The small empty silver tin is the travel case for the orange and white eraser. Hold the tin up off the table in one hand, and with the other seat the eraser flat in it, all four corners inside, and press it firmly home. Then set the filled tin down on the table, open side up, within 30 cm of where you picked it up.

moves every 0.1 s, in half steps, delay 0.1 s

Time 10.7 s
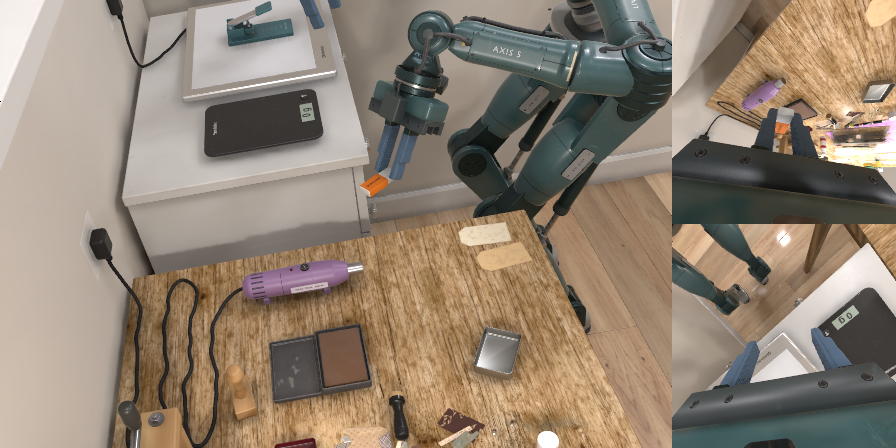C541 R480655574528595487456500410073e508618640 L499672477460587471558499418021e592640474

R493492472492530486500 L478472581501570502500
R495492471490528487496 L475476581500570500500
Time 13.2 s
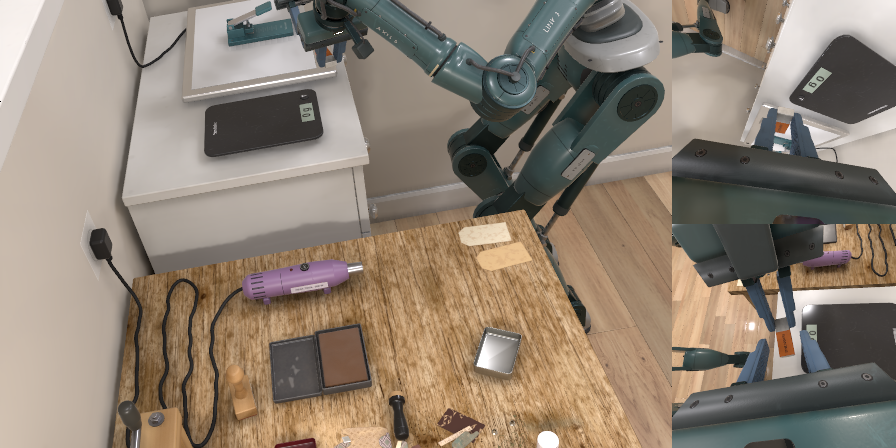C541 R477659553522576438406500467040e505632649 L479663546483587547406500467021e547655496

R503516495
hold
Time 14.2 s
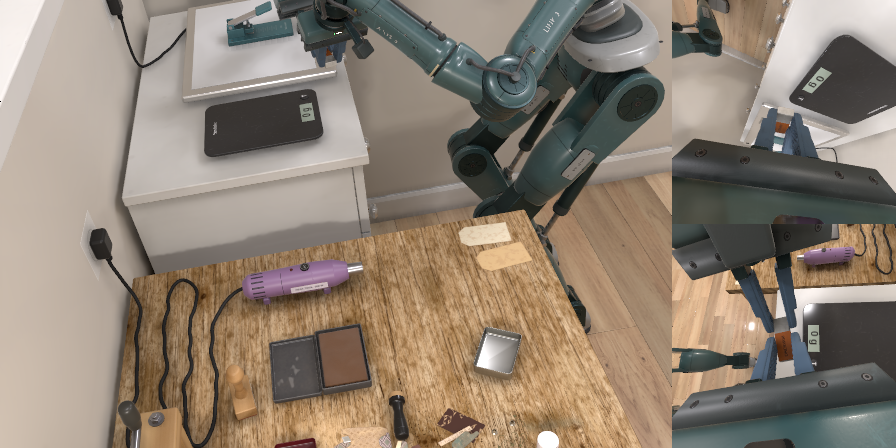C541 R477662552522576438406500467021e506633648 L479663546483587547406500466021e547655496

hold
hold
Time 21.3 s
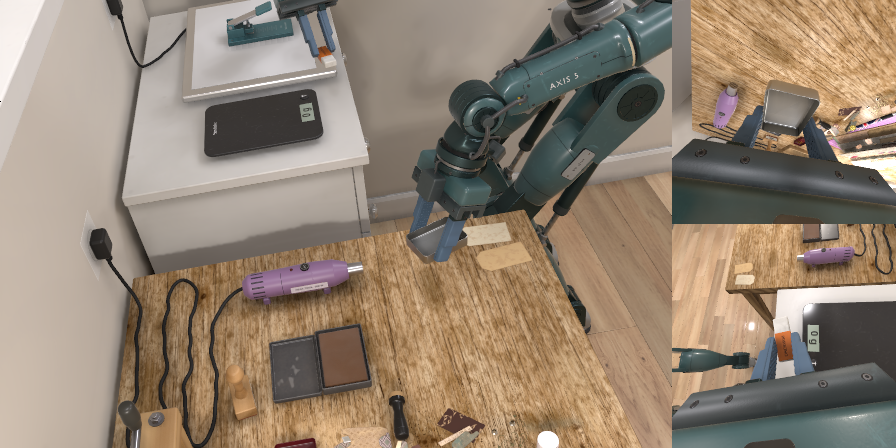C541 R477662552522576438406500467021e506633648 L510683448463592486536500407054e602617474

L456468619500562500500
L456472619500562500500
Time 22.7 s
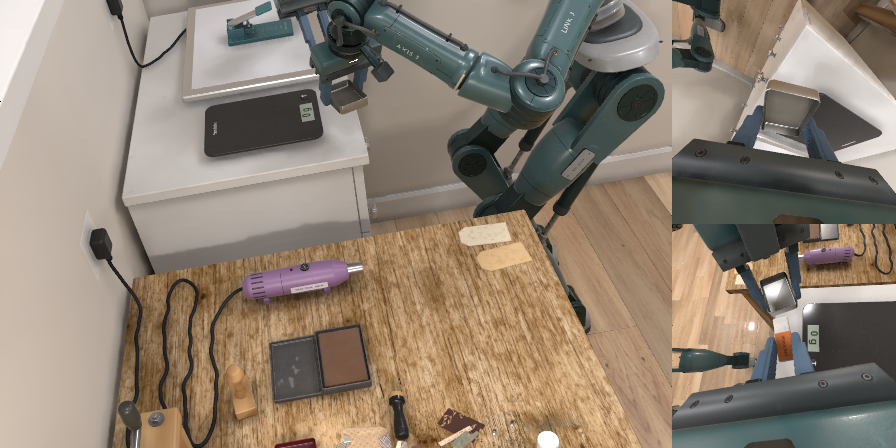C541 R477662552522576438406500467021e506633648 L481672537485592536408500462054e552655492

L473500585
L478500566
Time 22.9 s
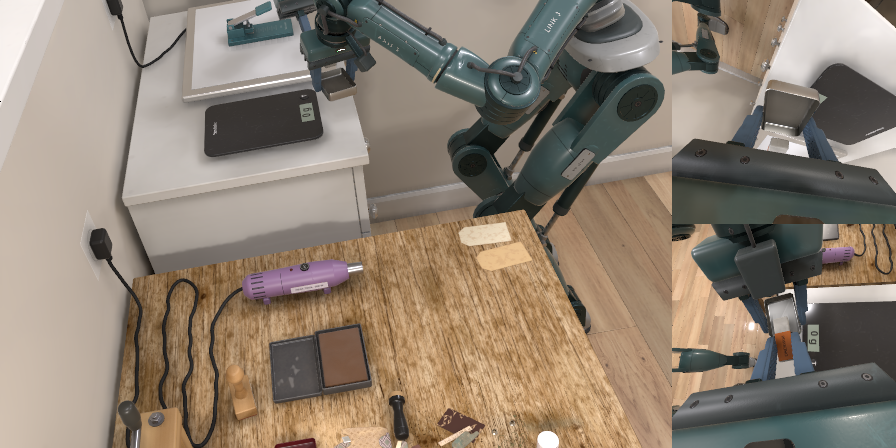C541 R477662552522576438406500467021e506633648 L478673546487592537406500466054e546656497

L484500544500500500500
L491500527
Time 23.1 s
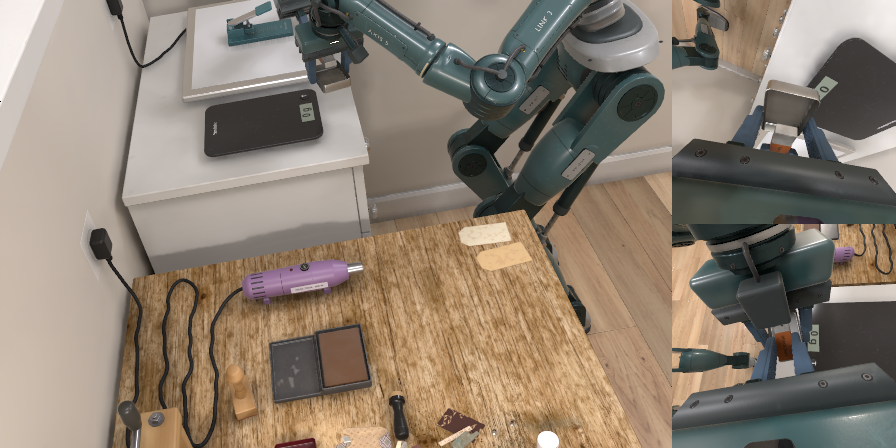C541 R477662552522576438406500467021e506633648 L477673552487592537406500466054e543656500

L496500514
hold
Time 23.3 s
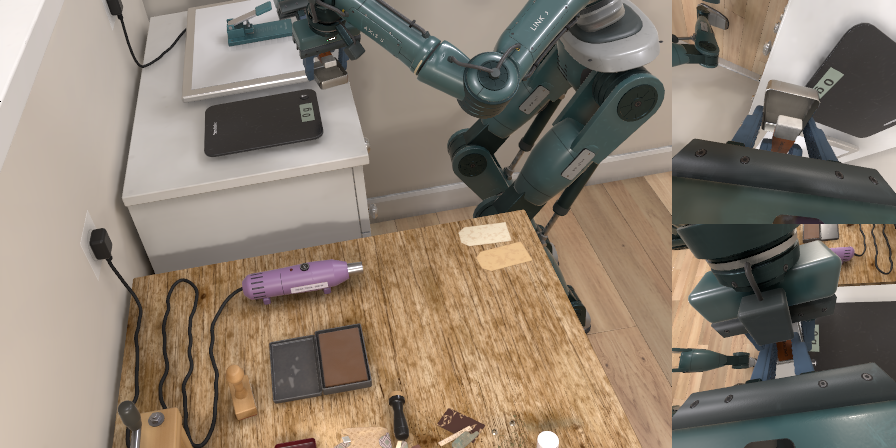C541 R477662552522576438406500467021e506633648 L476673553487592537406500467054e542656501

hold
hold
R500508497
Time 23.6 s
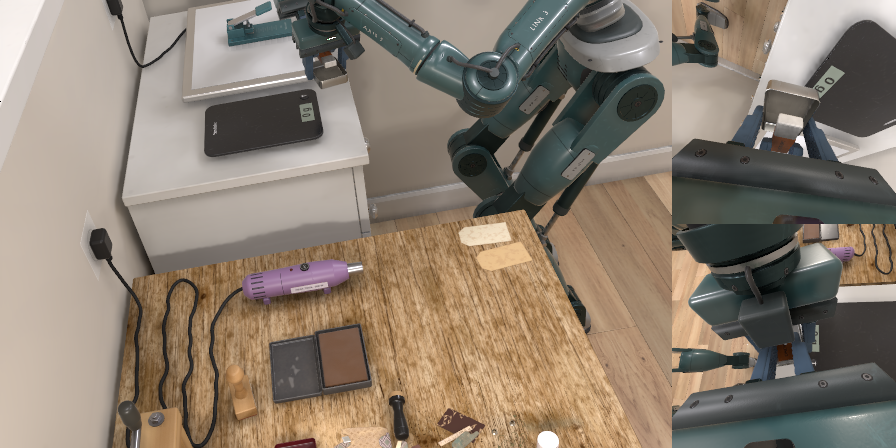C541 R477662552522576438406500467021e506633648 L476673553487592537406500466054e542656501

R501516494
R500520497
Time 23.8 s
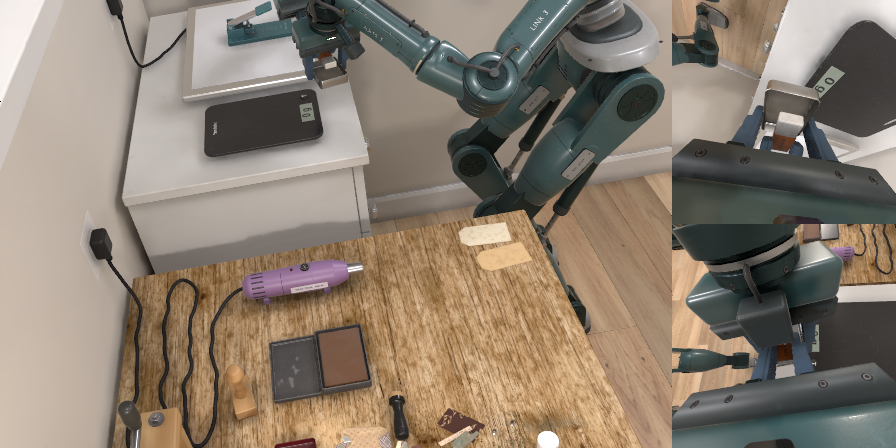C541 R477664552522576438406500467021e506634648 L476673553487592537406500466054e542656501

R500518500
R500518500
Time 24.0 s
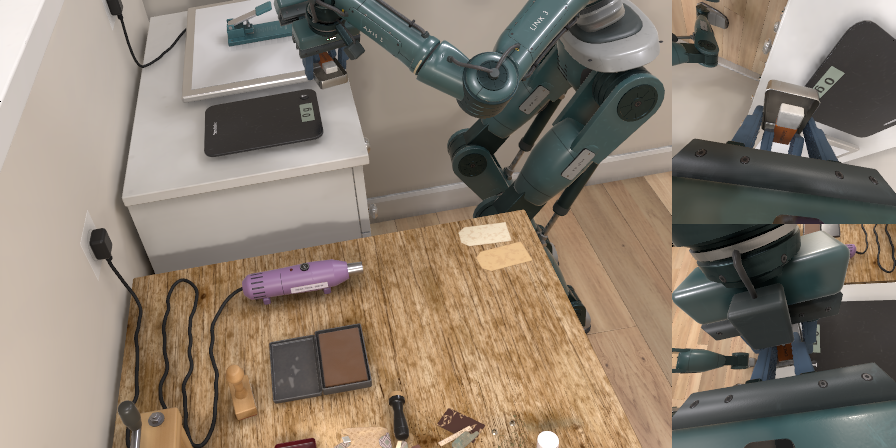C541 R477666552522576438406500467021e506635648 L476673553487592537406500466054e542656501

R500518500
R500516500
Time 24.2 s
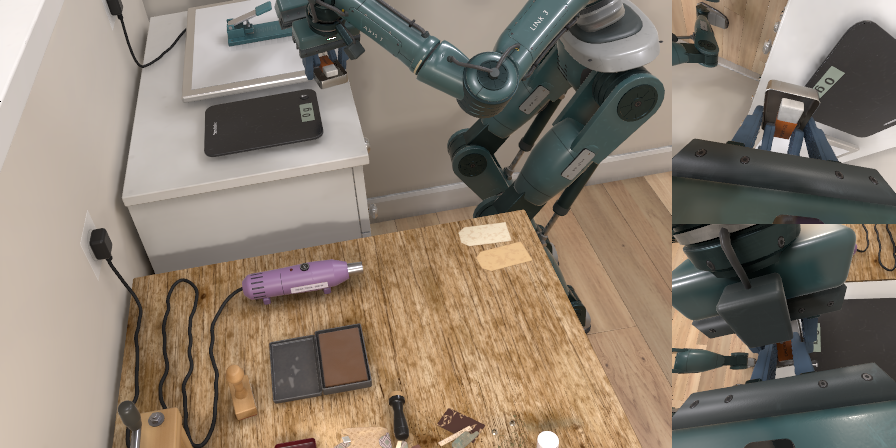C541 R477668552522576438406500467021e506636648 L476673553487592537406500466054e542656501

R500514500 L500498500
R500514500
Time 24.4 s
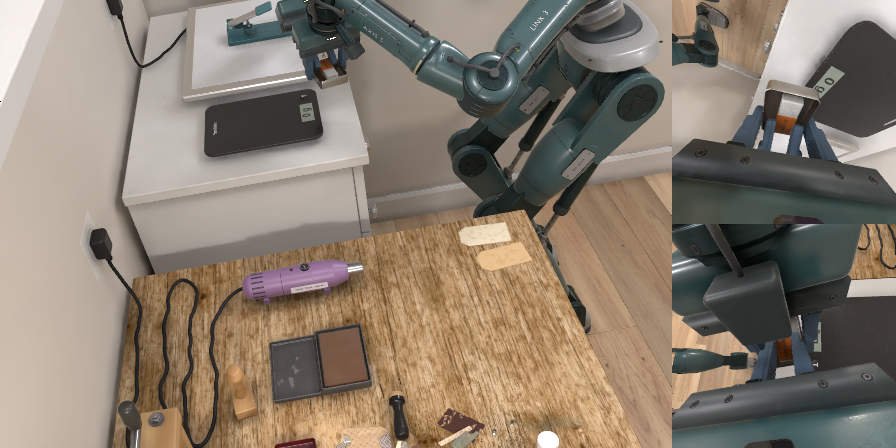C541 R477669552522576438406500467021e506637648 L476673553487592537406500466054e542656501

R500512500 L500496500
R500512500 L500494500
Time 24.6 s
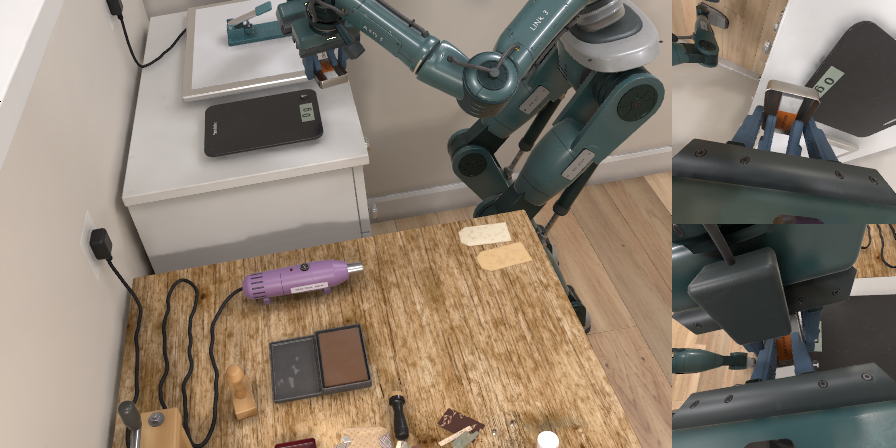C541 R477670552522575438406500467021e506637648 L476673553487592537406500466054e542656501

R500514500 L500490500
R498518501 L500486500
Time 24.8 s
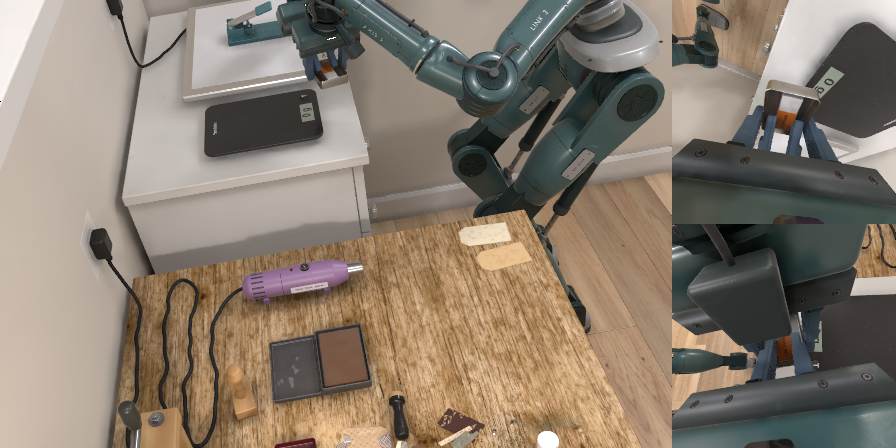C541 R477670551522575438406500467021e506637648 L476673553487592536406500466054e542656501

R498520501 L500484500
hold
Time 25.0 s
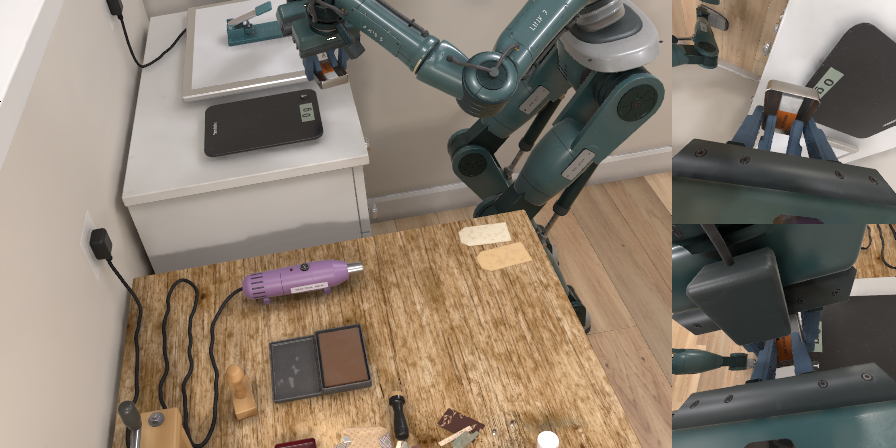C541 R477670551522575437406500467021e506637648 L476673553487593536406500466054e542656501

hold
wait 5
R498512501 L501490502
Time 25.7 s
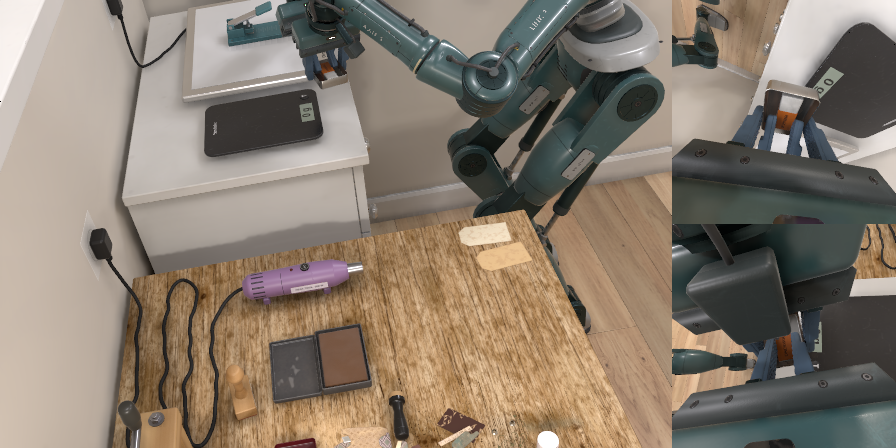C541 R477670551522575437406500467021e506637648 L476673553487593536406500466054e542656501

R501506502 L501494502
R500502500 L500498500
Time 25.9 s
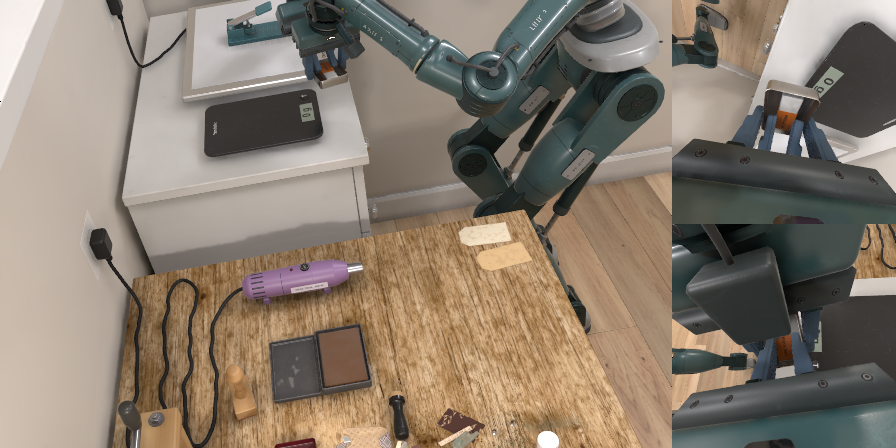C541 R477670552522575438406500467021e506637648 L476672553487592536406500466054e542656501

R500502500500500500510
R500502500500500500506 L502502499
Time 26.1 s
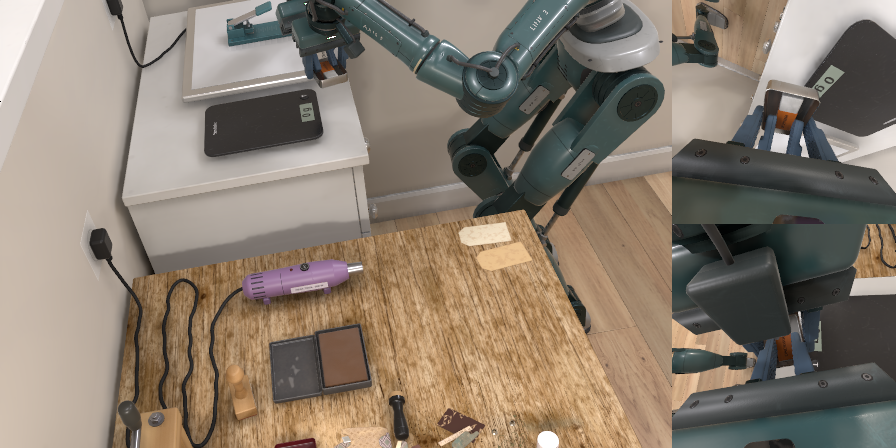C541 R477670552522575438406500467021e506637648 L476672553487592537406500466054e542656501

hold
hold
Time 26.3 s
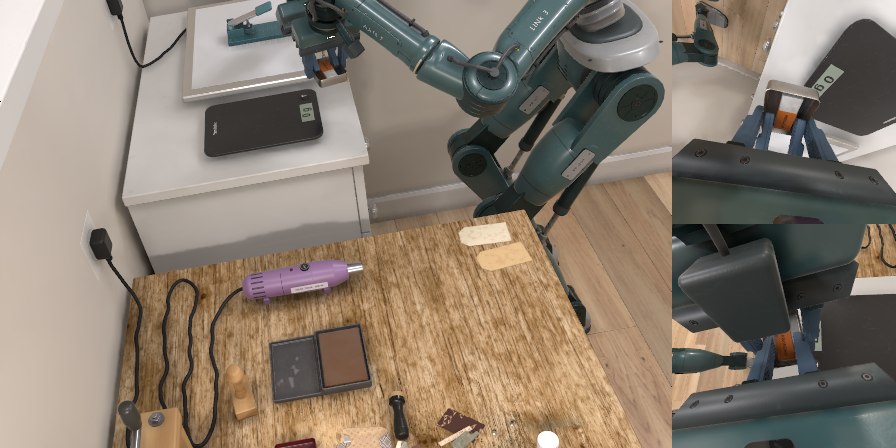C541 R477670552522575438406500467027e506637648 L476672553487592537406500466054e542656501

R502498499
R500492500
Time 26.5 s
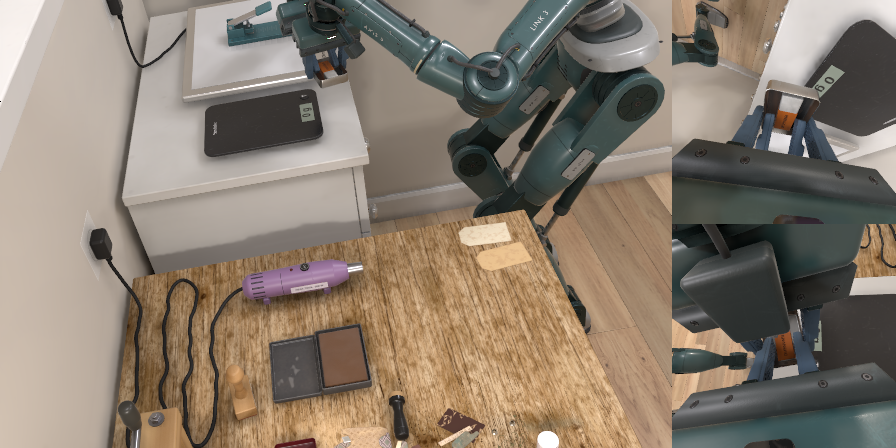C541 R477670552522575438406500467027e506637648 L476672553487592537406500466054e542656501

R500482500
R500470500
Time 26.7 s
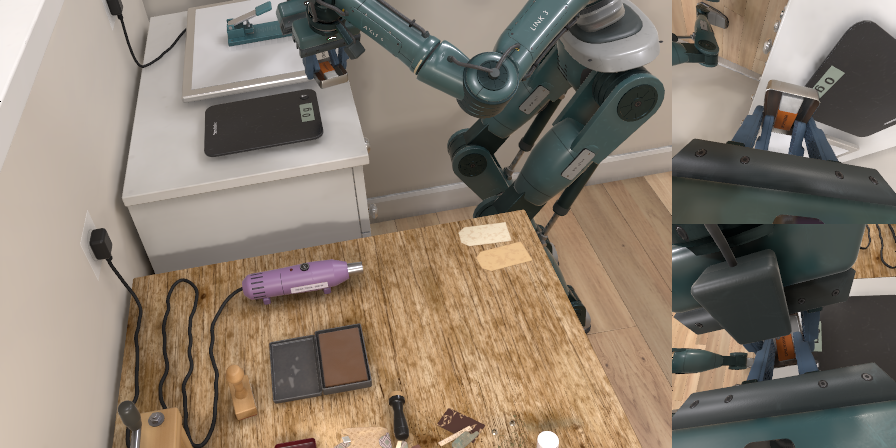C541 R477669552522575438406500467027e506636648 L476672553487592537406500466054e542656501

R498460501 L500500497
R496458514 L503500488
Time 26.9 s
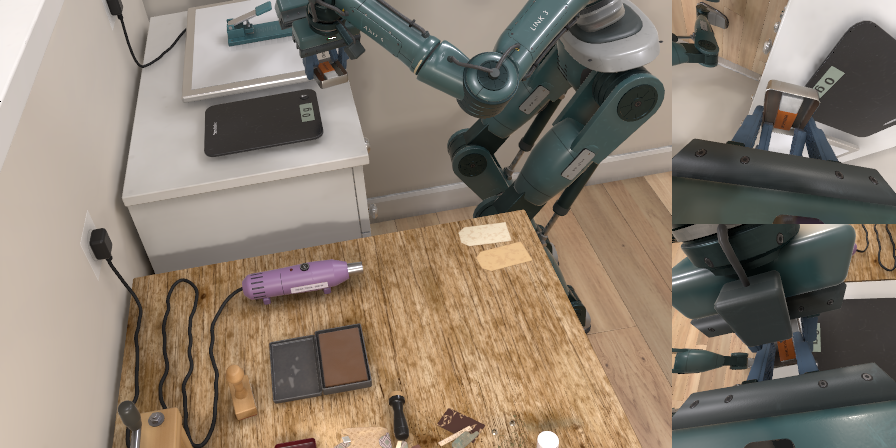C541 R477664552522575438406500467027e506634648 L476672553487592537406500466054e542656501

R489462532 L507498474
R478464559 L516498449
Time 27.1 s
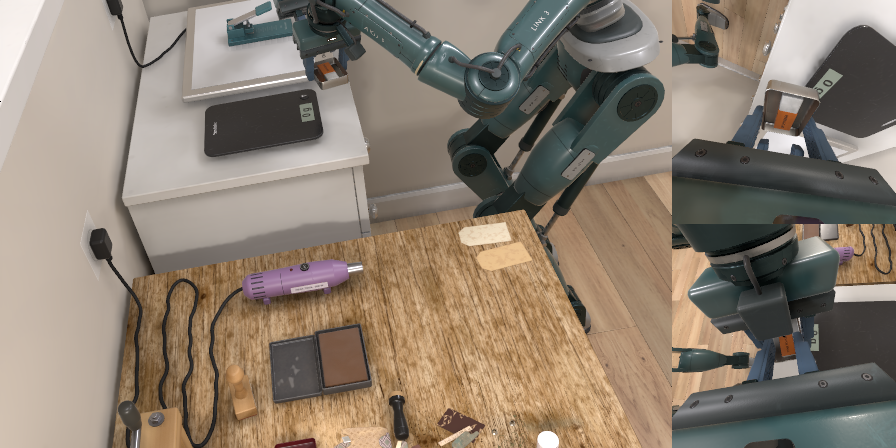C541 R476660555521575438406500467027e505632650 L477672551487592537406500466054e543656500

R471466579 L526498426
R470472585 L534500404
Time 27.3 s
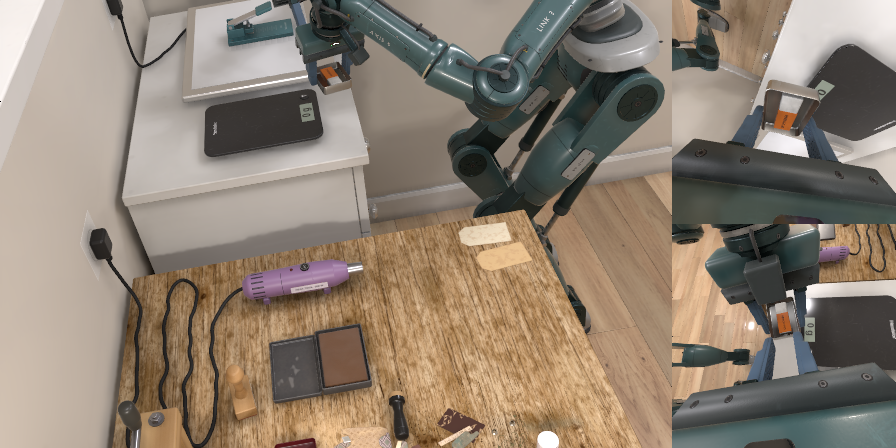C541 R473657563521575438406500467027e504631656 L479672543487592537406500466054e548655496

R473478575500500500533 L538504393
R481486553 L541510388
